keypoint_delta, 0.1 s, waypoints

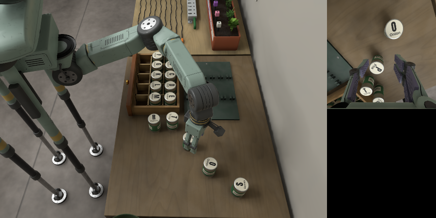R 89 817 442, -1 100 0, -56 0 -83, 66. Base. Camera 930, -3 82 58, 100 3 0

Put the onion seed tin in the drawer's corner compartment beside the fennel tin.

R542505435499500502506501497 B500500500
